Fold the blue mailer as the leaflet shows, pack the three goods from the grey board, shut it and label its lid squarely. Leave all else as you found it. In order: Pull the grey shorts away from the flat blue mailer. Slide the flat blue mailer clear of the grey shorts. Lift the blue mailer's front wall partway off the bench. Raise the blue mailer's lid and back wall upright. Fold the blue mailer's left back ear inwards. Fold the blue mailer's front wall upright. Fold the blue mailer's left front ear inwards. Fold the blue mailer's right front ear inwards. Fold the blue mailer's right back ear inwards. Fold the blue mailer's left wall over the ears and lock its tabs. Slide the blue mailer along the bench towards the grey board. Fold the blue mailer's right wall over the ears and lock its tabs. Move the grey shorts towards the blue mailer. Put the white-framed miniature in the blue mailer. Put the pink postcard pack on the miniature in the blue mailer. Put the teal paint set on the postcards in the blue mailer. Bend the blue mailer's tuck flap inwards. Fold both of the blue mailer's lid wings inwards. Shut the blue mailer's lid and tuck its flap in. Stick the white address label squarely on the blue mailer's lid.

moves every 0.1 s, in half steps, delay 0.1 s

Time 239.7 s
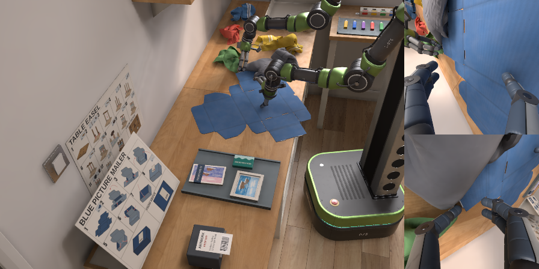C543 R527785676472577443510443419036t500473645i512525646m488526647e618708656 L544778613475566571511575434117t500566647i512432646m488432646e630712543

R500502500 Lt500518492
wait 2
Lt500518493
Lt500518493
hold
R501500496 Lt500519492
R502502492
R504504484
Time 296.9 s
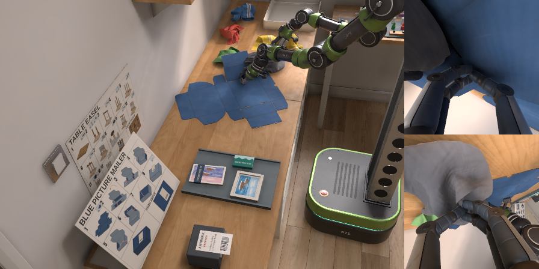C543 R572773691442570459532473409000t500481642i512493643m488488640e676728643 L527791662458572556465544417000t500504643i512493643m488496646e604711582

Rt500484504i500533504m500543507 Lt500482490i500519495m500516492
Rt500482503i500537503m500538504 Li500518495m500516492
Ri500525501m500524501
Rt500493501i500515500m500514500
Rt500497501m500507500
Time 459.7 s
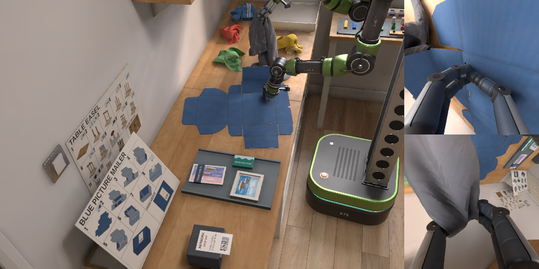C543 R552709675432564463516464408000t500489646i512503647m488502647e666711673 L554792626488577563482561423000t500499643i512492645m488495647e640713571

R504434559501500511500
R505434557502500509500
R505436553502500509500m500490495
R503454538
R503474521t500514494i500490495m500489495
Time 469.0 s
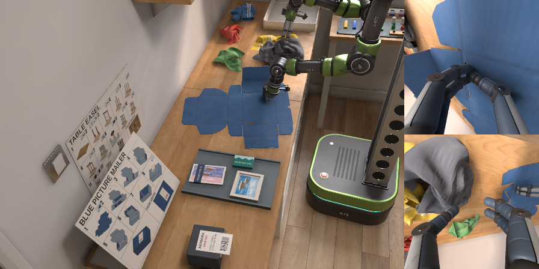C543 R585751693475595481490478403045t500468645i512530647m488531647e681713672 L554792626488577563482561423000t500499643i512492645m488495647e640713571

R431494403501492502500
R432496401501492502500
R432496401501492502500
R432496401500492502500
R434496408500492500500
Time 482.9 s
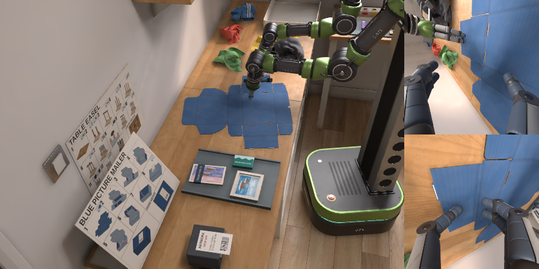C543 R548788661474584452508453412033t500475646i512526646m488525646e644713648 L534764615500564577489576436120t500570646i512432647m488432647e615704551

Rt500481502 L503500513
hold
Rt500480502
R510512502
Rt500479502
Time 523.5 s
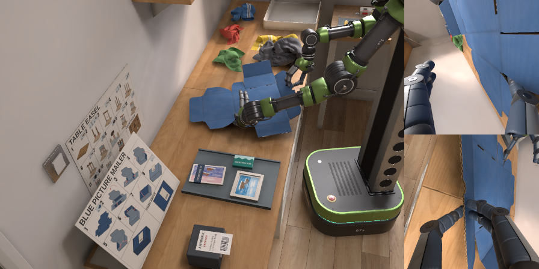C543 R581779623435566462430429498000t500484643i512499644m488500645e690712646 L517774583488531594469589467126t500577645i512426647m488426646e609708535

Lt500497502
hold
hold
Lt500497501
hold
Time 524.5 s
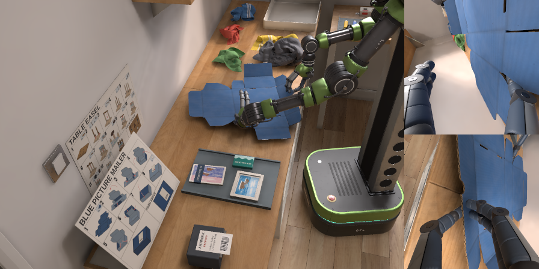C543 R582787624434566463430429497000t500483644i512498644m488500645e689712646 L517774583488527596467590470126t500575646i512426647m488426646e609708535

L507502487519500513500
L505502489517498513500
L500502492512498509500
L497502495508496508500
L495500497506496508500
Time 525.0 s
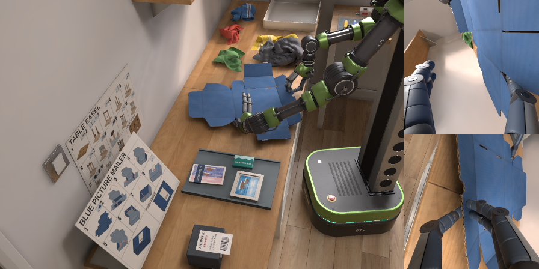C543 R582787623434566463430429497000t500483644i512498644m488500645e689712646 L518774581486513598459590482126t500574646i512426647m488426646e607707532

L497500497506496508500t500500501
L497500497506496508500t500501500
Ri500493497m500489495 L497500497
L499500498503498503500
hold
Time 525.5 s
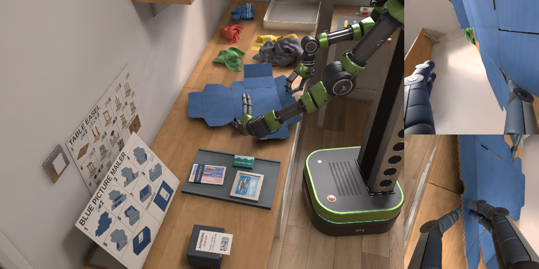C543 R582787623434566463430429497000t500483644i512498644m488501645e689712646 L517775580483508598455588485126t500575646i512426647m488426646e605706532

hold
Lt500499499
hold
R502500500
hold
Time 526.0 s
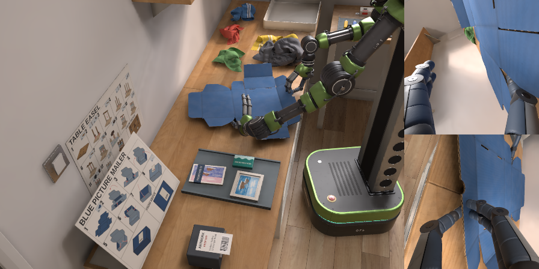C543 R582787623434566463430429497000t500483644i512498644m488501645e689712646 L517775580483507598455588486126t500574645i512426647m488426646e605705532

L502496500
L503496503t500500501
hold
Lt500500501
hold
hold
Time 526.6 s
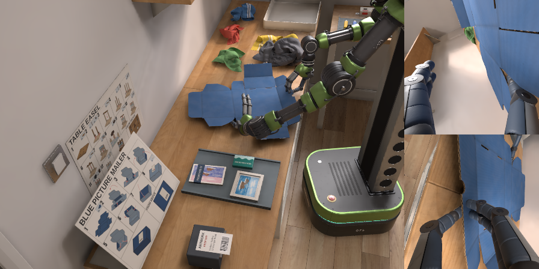C543 R582787623434566463430429497000t500483644i512498644m488500645e689712646 L517775580483507598455588485126t500576645i512426647m488426646e605706532

Rt500506498i500496498m500494497
Rt500499500i500499500m500499500
Rt500499500i500502500m500502500
Rt500498500i500503500m500503500 Lt500498500
Rt500497500i500505500m500504500
Rt500492500i500514501m500514501
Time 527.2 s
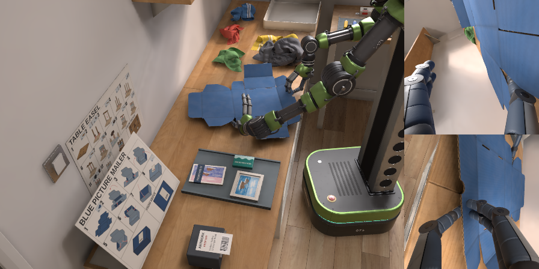C543 R582787623435566463430429497004t500480645i512500644m488502645e689712646 L517775580483507598455588486126t500576645i512426647m488426646e605706532

Rt500488501i500519502m500520501
Rt500492501i500520502m500519501 Lt500500501
Rt500497500i500514501
Rt500502500
Rt500504500i500504500
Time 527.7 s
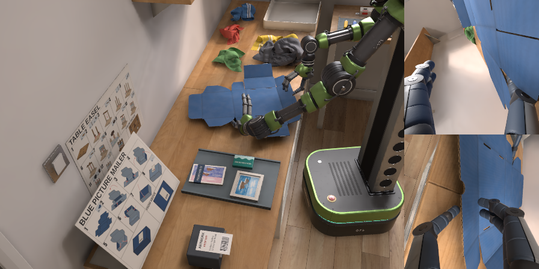C543 R582787623435566463430429498036t500469645i512522646m488523646e689712646 L517775580483507598455588486126t500575646i512426647m488426646e605706532

Lt500499500
R508498500
R520498501
R537492501501498502500
R554482499507494506500
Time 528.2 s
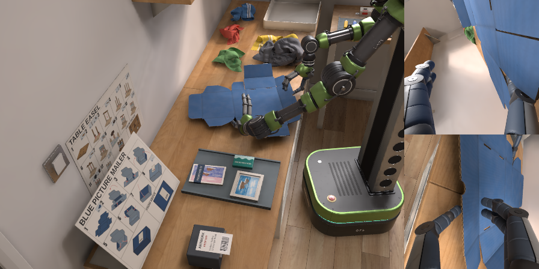C543 R583787623435566463430429498035t500473645i512525646m488525646e689712646 L517775580483507598455588486126t500575646i512426647m488426646e605706532

R557464495517484513500
R548444489531468524500 L502498499
R529434482541456533500
R507438473548450539500 Lt500501500
R482454463550448539500
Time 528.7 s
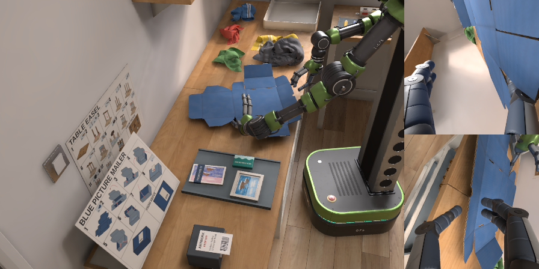C543 R592779622433564462439424477035t500473645i512525646m488525646e700706653 L517774580483507598455588486126t500575646i512426647m488426646e605706532

R459474451550448539500
R443488440550446541500 Lt500499500
R436498435552446542500
R429508435552448542500
R419524435550450539500
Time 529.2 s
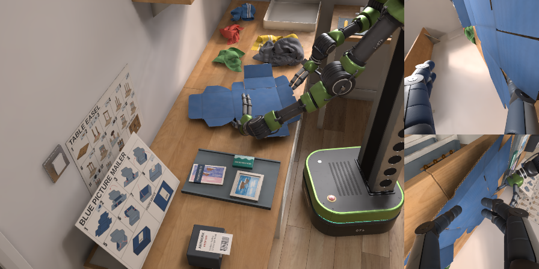C543 R584774613431559459478428434035t500473645i512525646m488525646e690709668 L517775580483507598455588486126t500575646i512426647m488426646e605706532

R410542439549452537500
R405558442545454534500
R421566454536464528500
R451570472
R480564489510490509500
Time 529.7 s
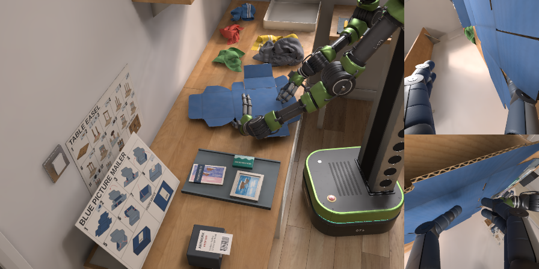C543 R566782600431556454519454414035t500473645i512525646m488525646e673716660 L517775580483507598455588486126t500575645i512426647m488426646e605706532

R499556498
R502540500
Rt500497501
R506526501499500496500t500495502 Lt500496501
Rt500492503 Lt500495502
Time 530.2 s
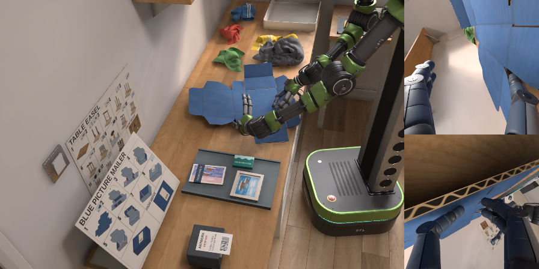C543 R563790599430554454526459412029t500479643i512525646m488525646e669717657 L517775580483507598455588485126t500578644i512426647m488426646e605705532

Rt500491503 Lt500494502
Rt500489504 Lt500494503
Rt500487504 L500498502499502504500t500494503
Rt500486504 L501500506495506511500t500494503
Rt500485505 L503502513491510518500
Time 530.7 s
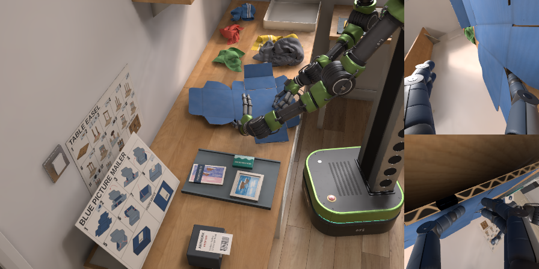C543 R562790599430554454526460412029t500480643i512525646m488525646e668717657 L517775580483508598455588485126t500577644i512426647m488426646e605705532

Rt500484505 L508494518492510525500t500493503
Rt500483505 L515484522500508527500
Rt500483504 L526468513514510528500t500493503
Rt500482504 L539456499526514527500t500492503
Rt500482504 L550448488533522525500
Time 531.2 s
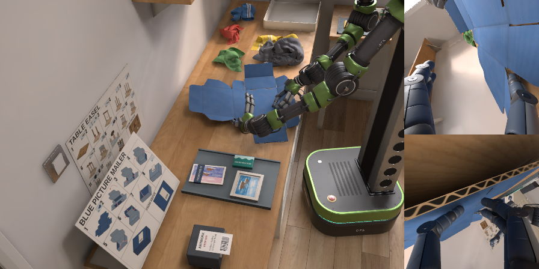C543 R563789599429554455526460412031t500478645i512525646m488525646e669717657 L519773582486508599442580485126t500577644i512426647m488426646e609708533

Rt500481504 L560444482532530522500t500491504
Rt500480504 L569446480527538517500t500490504
Rt500479504 L575452479522544512500t500490504
L585460480521538505500
Rt500478503 L591470481523528499500
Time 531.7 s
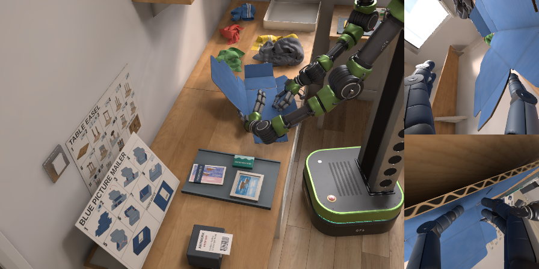C543 R563789598429554455526460412031t500477645i512525646m488525646e669717657 L531763578505490599432572511126t500576645i512426647m488426646e611709529

Rt500477503 L598488487518518494500t500492503
L594502494510514492500
Rt500476503 L581516508496510493500t500495502
Rt500476503 L562524517484510496500
Rt500475503 L545532526476508498500t500498501
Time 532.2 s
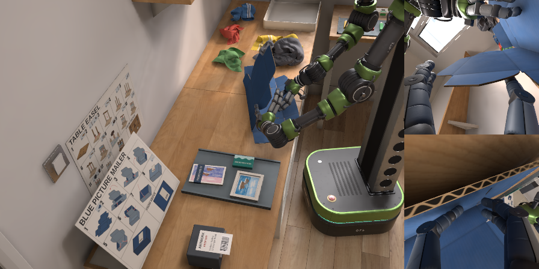C543 R563789598429554454526460412032t500476645i512525646m488525646e668717657 L549760575518481596436572526126t500570647i512426647m488426646e623714529

L533536527475506500500t500500501
Rt500475503 L521528522482504500500t500502499
Rt500474503 Lt500504498
Lt500505498
Rt500474503 Lt500506498
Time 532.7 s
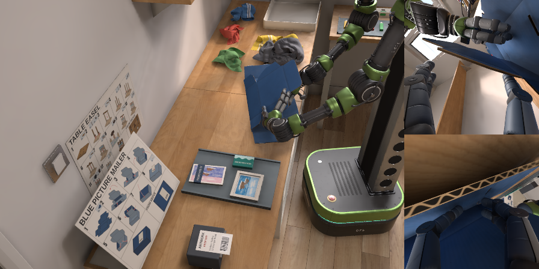C543 R563789598429554454526460412033t500475645i512525646m488525646e668717657 L556766579522495597436575518126t500569648i512426647m488426646e631716532

Lt500507497
Rt500473502 Lt500508496
Lt500508496
Lt500509496
Rt500473502 Lt500510496
Lt500510496
Rt500473502 Lt500510496
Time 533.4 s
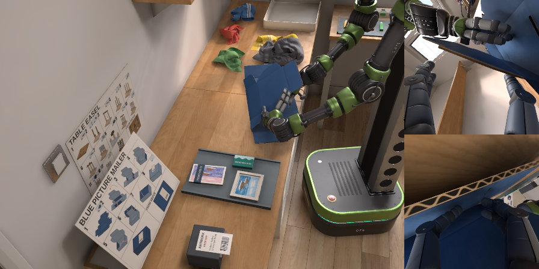C543 R563789598429554454526460412034t500474645i512525646m488525646e668717657 L557766580522495597436574519126t500572647i512426647m488426646e631716532

Lt500509496
Lt500509496
Rt500472502
Lt500509495
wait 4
Rt500471502 L495506497499500494500
L479490485512498495500
L458472471526494496500t500508497
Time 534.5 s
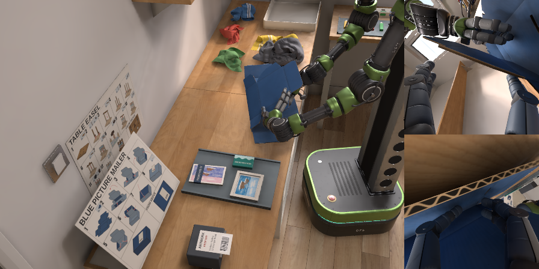C543 R563789598429554454526460412034t500474645i512525646m488525646e668717657 L557765580523494597436574520126t500576645i512426647m488426646e631716532

L430462468529492499500
L407466477520490503500t500502500
L394486494503488505500t500498501
R502530507 L390506510488482505500t500496502
Rt500470501 L401524510484472500500t500494502
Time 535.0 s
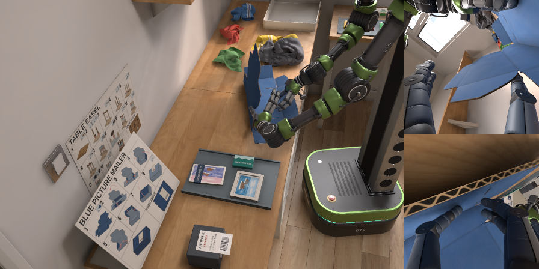C543 R563789598429554454526460412034t500474645i512525646m488525646e668717657 L542760576517482597434571525126t500582643i512426647m488426646e617711529

L415534504484464496500t500495502
L443530498489470495500
Lt500498501
hold
Rt500471502
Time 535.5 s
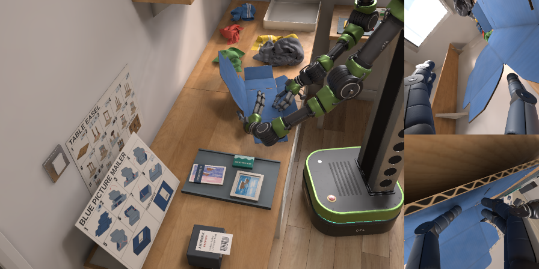C543 R563789598430554454526460412035t500473645i512525646m488525646e668717657 L528764576500490599432573507126t500576645i512426647m488426646e610708529

hold
Rt500472502
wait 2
L495504503
L493506502
hold
Rt500473502
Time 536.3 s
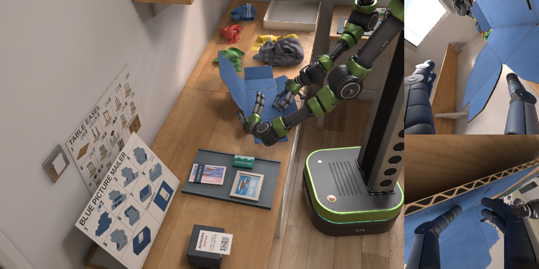C543 R563789598430554454526460412035t500473645i512525646m488525646e668717657 L528765577499490599432573507126t500575646i512426647m488426646e610708529

hold
hold
L492504498485490484500
L486504497472480470500
Rt500473502 L481502493460470461500
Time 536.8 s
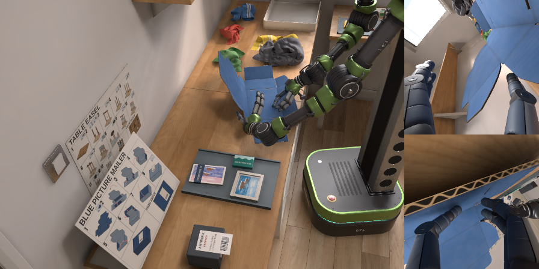C543 R563789598430554454526460412035t500473645i512525646m488525646e668717657 L527765577498491600433574505126t500575646i512426647m488426646e610708529

L477500492457466458500
Rt500474502 L476500490457464458500
L477506492459466459500
L489532503466474469500
L507556514478486480500
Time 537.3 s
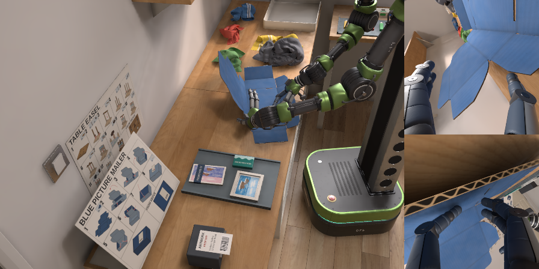C543 R563789598430554454526460412035t500473645i512525646m488525646e668717657 L523766575479523595458586470126t500575646i512426647m488426646e625715533

L535556509488502497500
L557538494494516509500
L576516486494524517500
L583502490496526517500
Rt500475503 L585490507496520516500
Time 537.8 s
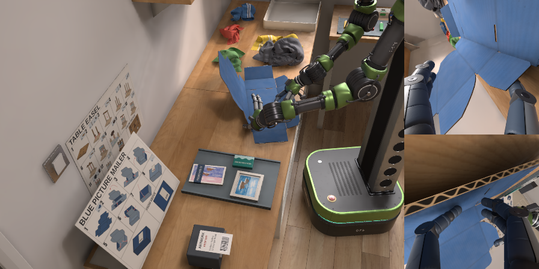C543 R563789598430554454526460412035t500473645i512525646m488525646e668717657 L531774575480534592461583461126t500575646i512426647m488426646e631716534

L580482528499510512500
L568478552500502508500
L551478568501496504500
L529484583500494500500
L508490591500492498500
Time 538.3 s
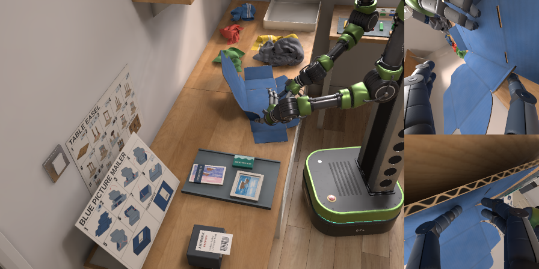C543 R563789598429554454526460412034t500474645i512525646m488525646e668717657 L546771580484534592451578462126t500576645i512426647m488426646e647719535

L488500590500492498500t500498501
Rt500474502 L474508582502492500500
L465516568502494500500t500497501
L460518552502494500500
L470516532
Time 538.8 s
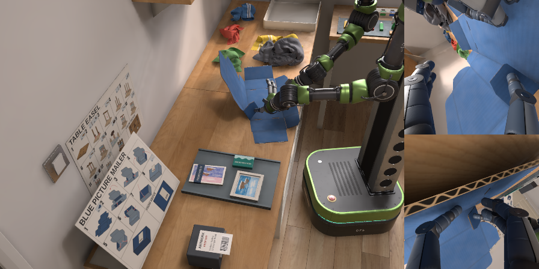C543 R563789598429554454526460412034t500474646i512525646m488525646e668717657 L545770597479534592453579460126t500575645i512426647m488426646e647719536

L485508513
L507498489498502500500
L525488467500504500500
L532486436500508500500t500501500
Rt500473502 L533488409500508498500
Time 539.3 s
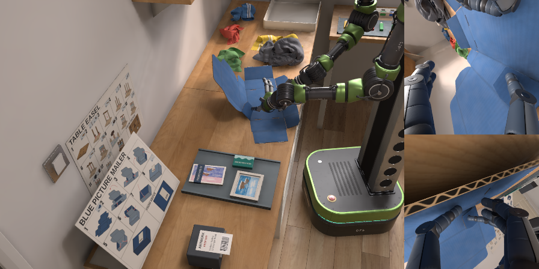C543 R563789598429554454526460412034t500474646i512525646m488525646e668717657 L544771599478534591453579459126t500573646i512426647m488426646e645719537

L520492387500510500500t500501499
L506494382500508500500
L497498411500506500500
L496500450t500501500
L496502483
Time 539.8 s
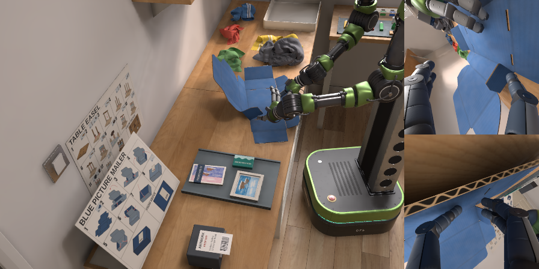C543 R563789598429554454526460412034t500474646i512525646m488525646e668717657 L548769579483534592451579462126t500574645i512426647m488426646e650719535

hold
hold
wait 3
L494502501
hold
hold
